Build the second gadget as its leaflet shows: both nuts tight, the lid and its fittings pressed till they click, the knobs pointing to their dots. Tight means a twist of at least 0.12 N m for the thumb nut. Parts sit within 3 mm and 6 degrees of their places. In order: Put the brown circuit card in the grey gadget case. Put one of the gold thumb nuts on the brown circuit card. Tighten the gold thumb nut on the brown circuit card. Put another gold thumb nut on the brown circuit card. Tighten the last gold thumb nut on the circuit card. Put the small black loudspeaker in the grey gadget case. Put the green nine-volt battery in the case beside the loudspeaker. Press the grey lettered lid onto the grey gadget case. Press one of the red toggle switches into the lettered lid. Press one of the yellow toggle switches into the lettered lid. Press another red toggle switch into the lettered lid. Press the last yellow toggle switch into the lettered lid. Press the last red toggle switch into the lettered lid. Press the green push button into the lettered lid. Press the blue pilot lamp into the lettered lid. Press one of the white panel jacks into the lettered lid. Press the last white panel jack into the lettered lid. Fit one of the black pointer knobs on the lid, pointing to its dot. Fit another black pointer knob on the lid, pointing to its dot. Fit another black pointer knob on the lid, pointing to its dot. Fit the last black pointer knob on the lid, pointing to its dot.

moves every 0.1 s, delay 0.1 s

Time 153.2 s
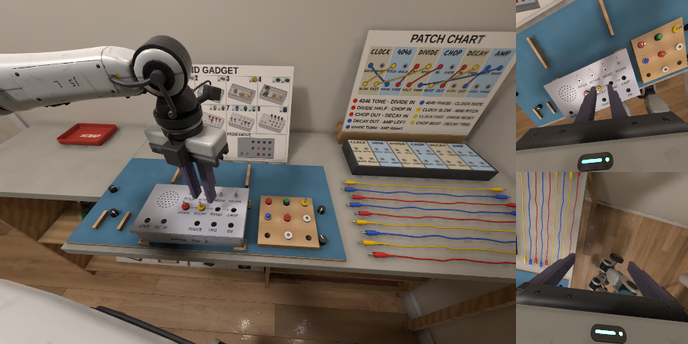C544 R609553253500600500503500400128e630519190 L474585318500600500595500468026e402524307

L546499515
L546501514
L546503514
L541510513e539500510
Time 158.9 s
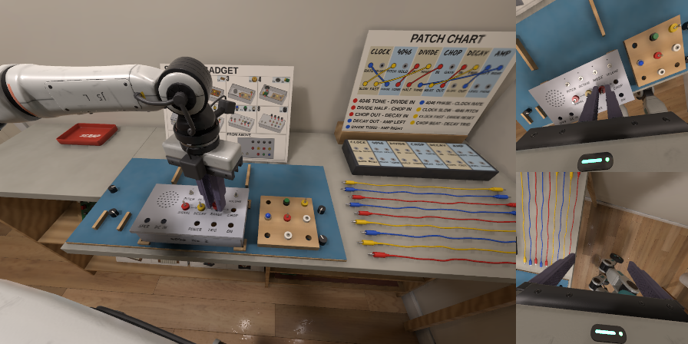C544 R609553253500600500503500400128e630519190 L476594315500600500595500468016e401528307

L500508500
L500508500e500500500
hold
hold
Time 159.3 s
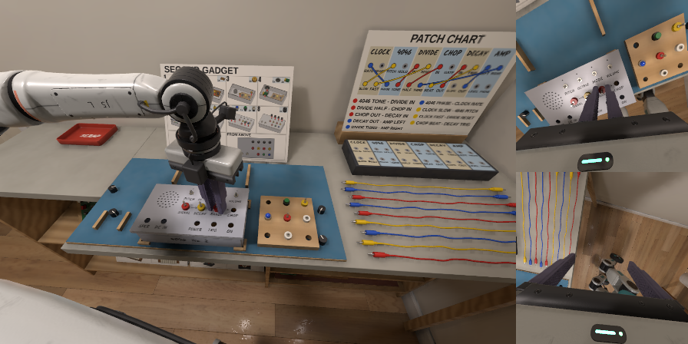C544 R609553253500600500503500400128e630520190 L476596316500600500595500468016e401528307

hold
hold
L500502500
L500499500
L500498500
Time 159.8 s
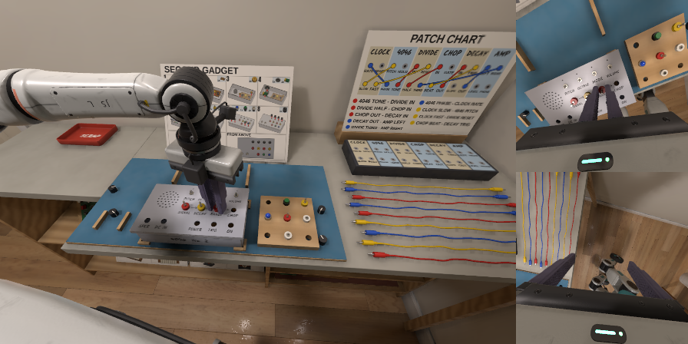C544 R609553253500600500503500400128e630519190 L476596315500600500595500468016e401528307

hold
hold
L500498500500500500515
L500498500500500500510
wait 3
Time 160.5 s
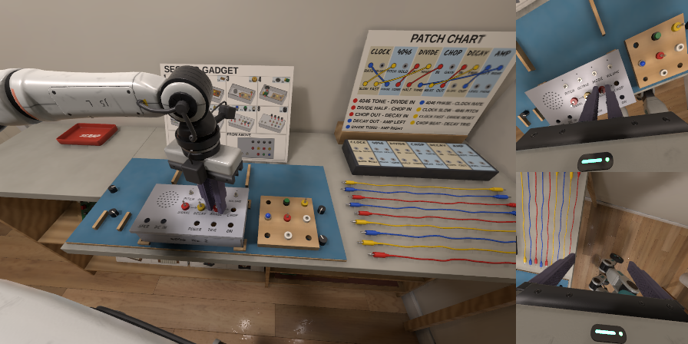C544 R609553253500600500503500400128e630519190 L476595315500600500595500468026e401528307

hold
L500498500
L500494500
L504485501
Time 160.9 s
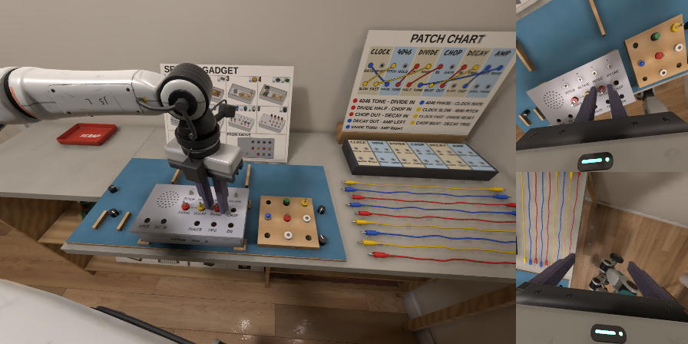C544 R609553253500600500503500400128e630519190 L476594315500600500595500468026e401527307

L510474502
L523474504
L538484508
L547494510e546491517
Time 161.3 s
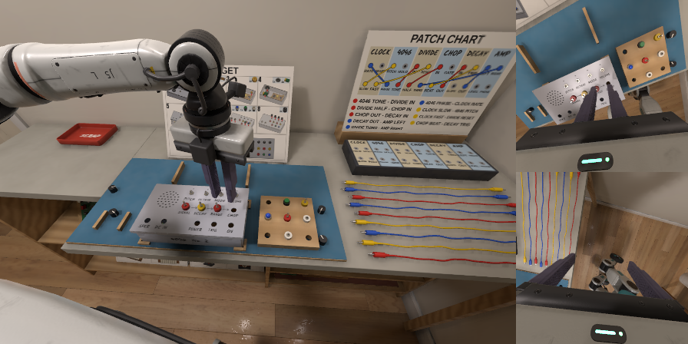C544 R609553253500600500503500400128e630519190 L484585317500600500595500468026e407523309

L550499510e548492514
L550500511
L551500511
L550502511
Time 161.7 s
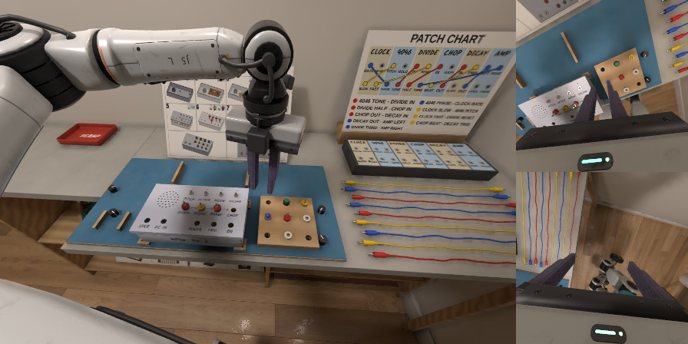C544 R609553253500600500503500400128e630519190 L505584322499600499595501468026e428520316

L549504510
L544511510
L536521509
L524529506
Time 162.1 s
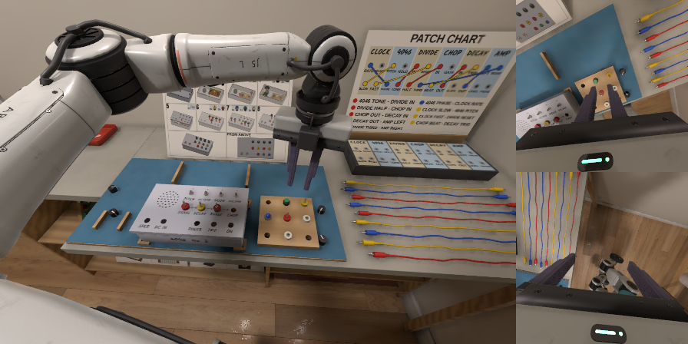C544 R609553253500600500503500400128e630519190 L527589326499600499595501468026e453523316

L512533503
L505528502
L502516501
L500505500
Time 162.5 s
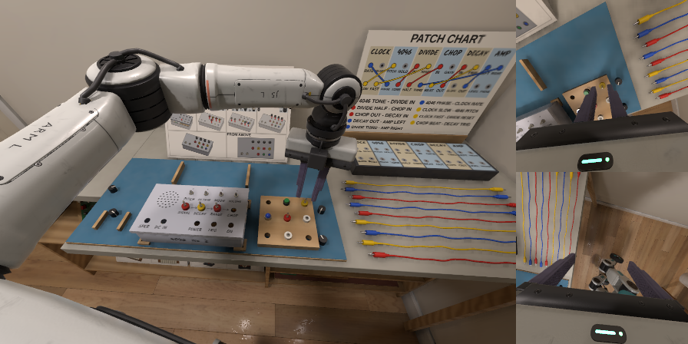C544 R609553253500600500503500400128e630519190 L531599327500600500595500468026e457529316

hold
hold
hold
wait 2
L500510500
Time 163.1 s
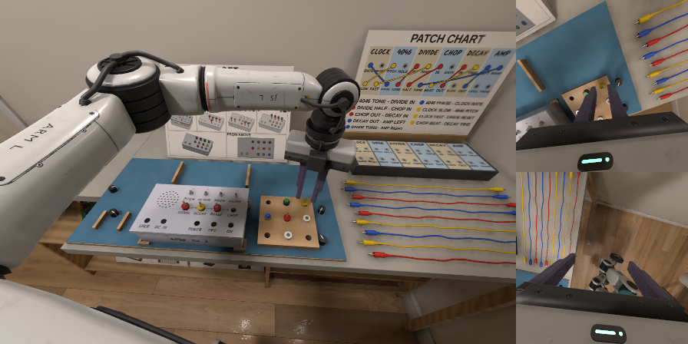C544 R609553253500600500503500400128e630519190 L531600327500600500595500468026e456529316

L501518500
L500517500
L500510500
L500505500
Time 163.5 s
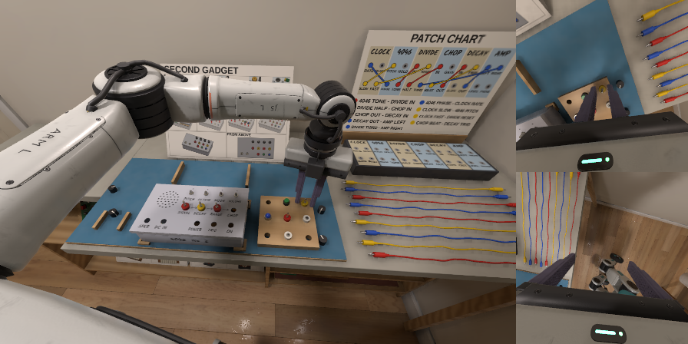C544 R609553253500600500503500400128e630519190 L531606327500600500595500468026e457532317

hold
hold
hold
L500499500500499500474
hold
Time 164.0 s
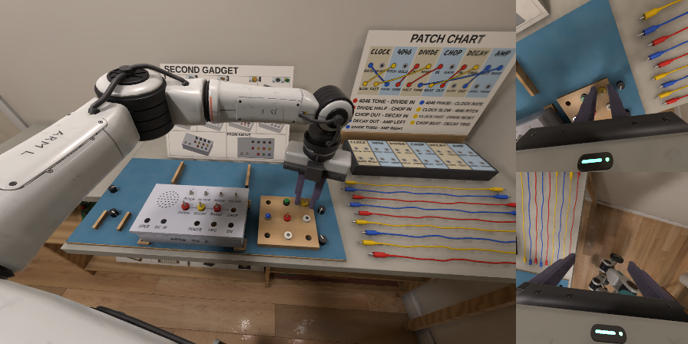C544 R609553253500600500503500400128e630519190 L531606327500600500595500468026e457532317

hold
hold
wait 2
L500496500
L500487500
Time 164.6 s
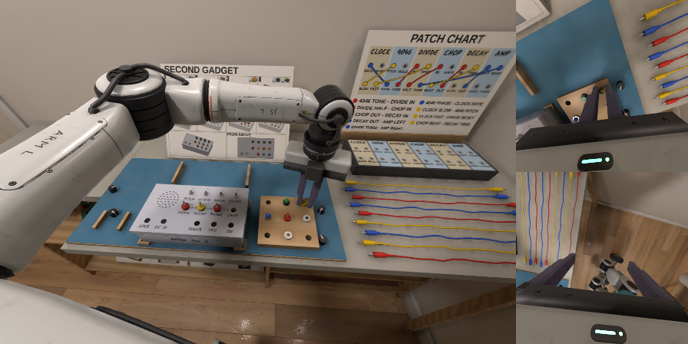C544 R609553253500600500503500400128e630519190 L531606327500600500595500468016e457532317

L499476500
L496467499
L488464497e487477499
L476465494e475477500
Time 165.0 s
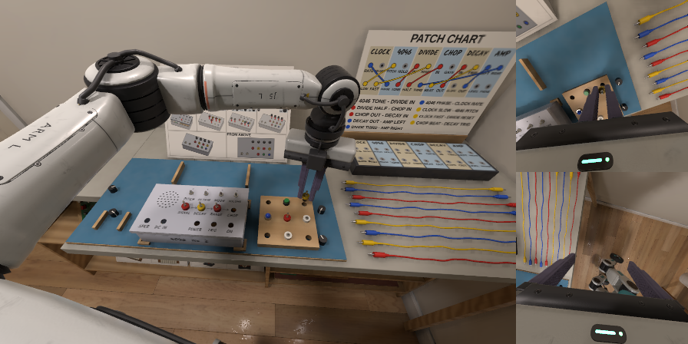C544 R609553253500600500503500400128e630519190 L530597327500600500595500468016e455527316

L465473490e464485501
L457484488
L453494487
L452498487
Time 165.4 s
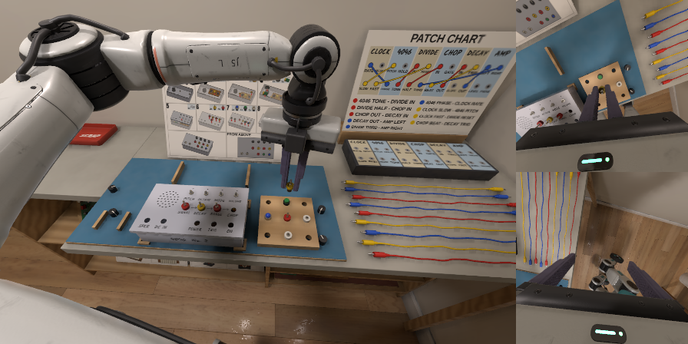C544 R609553253500600500503500400128e630519190 L513584322501600501595500468016e435520316

L452500487
L452501487
L457506489
L468515492
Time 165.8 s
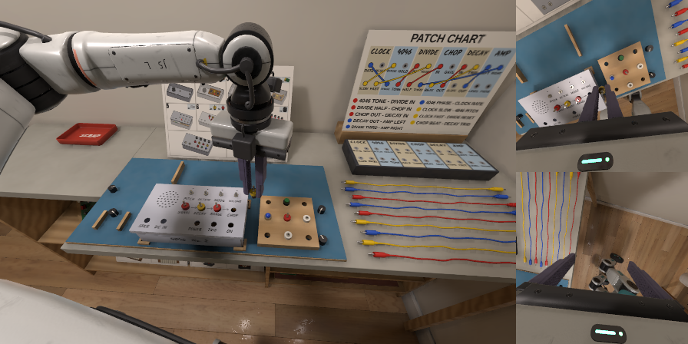C544 R609553253500600500503500400128e630519190 L492584317501600501595499469016e415522312

L481517495
L493511498
L499505500
hold
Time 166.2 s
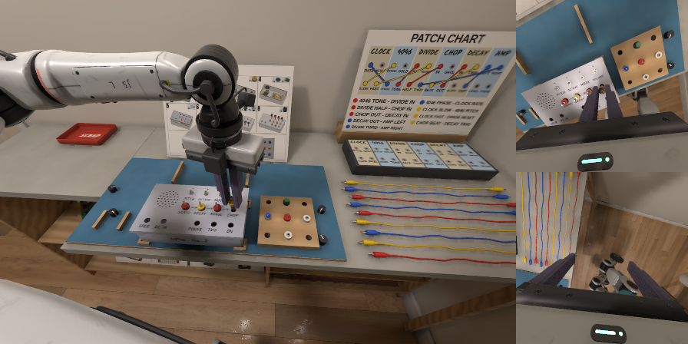C544 R609553253500600500503500400128e630519190 L486590315500600500595500469016e411524311

hold
hold
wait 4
L500504500
L500507500
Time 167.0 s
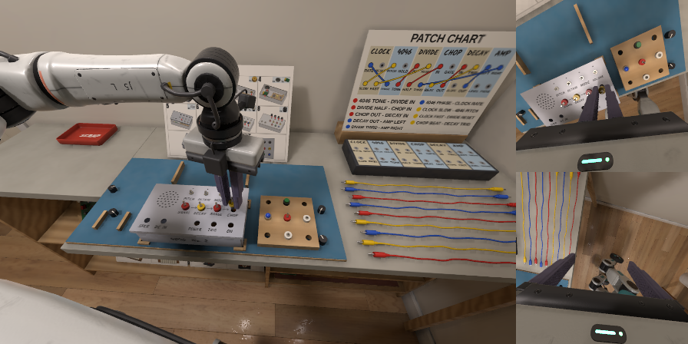C544 R609553253500600500503500400128e630519190 L486590315500600500595500468016e411525311

L500508500
L500508500
L500509500e499500500
L500509500
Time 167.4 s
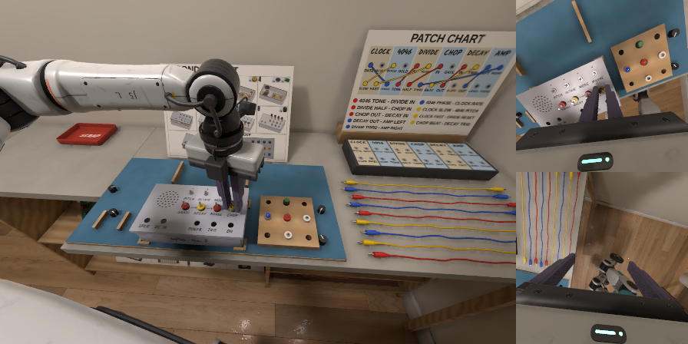C544 R609553253500600500503500400128e630519190 L486595315500600500595500468016e411526311

L500508500
L500507500
L500507500
hold
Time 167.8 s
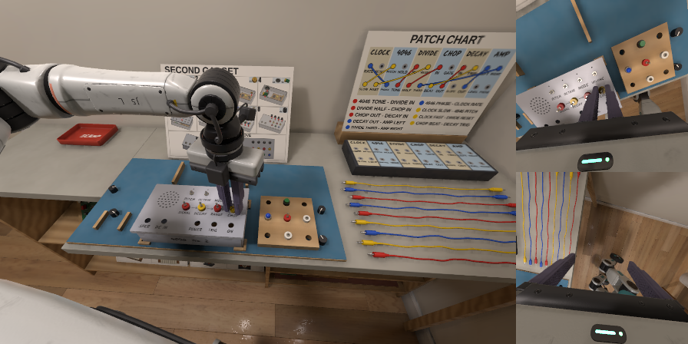C544 R609553253500600500503500400128e630520190 L486596315500600500595500468016e411527312

hold
L500503500
L500499500
L500498500
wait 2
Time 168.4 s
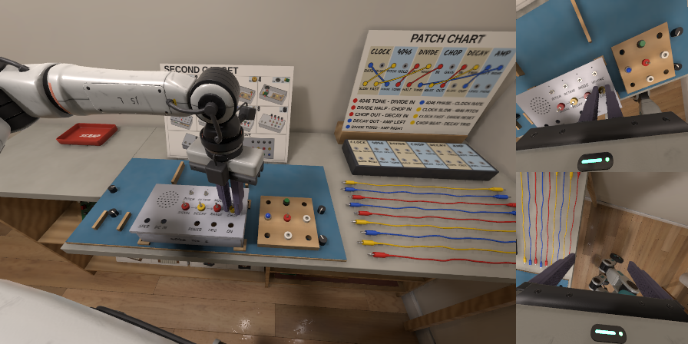C544 R609553253500600500503500400128e630519190 L486596315500600500595500468016e410527311

hold
L500499500500501500514
L500499500500501500510
L500499500500500500500
hold
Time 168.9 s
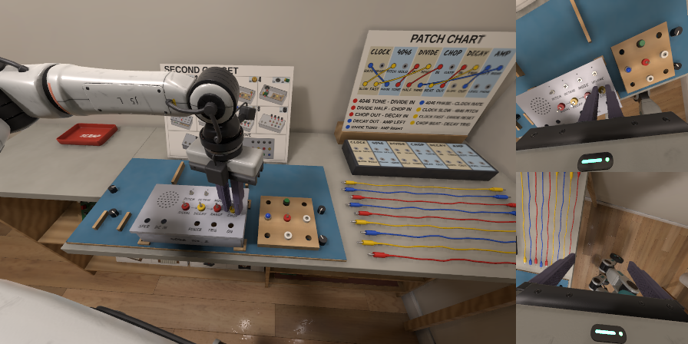C544 R609553253500600500503500400128e630519190 L486596315500600500595500468030e410527311

L500499500
L500496500
L501490500
L507478500
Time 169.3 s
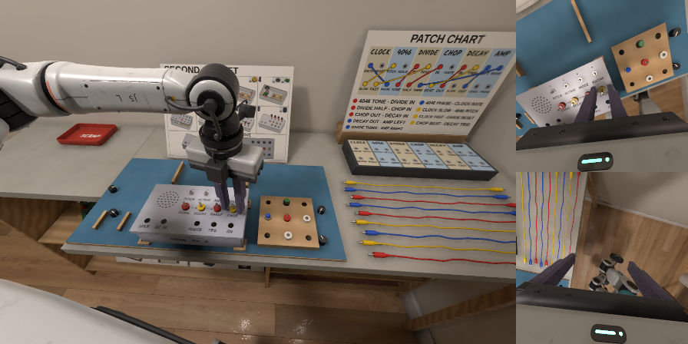C544 R609553253500600500503500400128e630520190 L486594315500600500595500468026e410526311

L515470500
L530477500
L544489501
L550499501e549493510
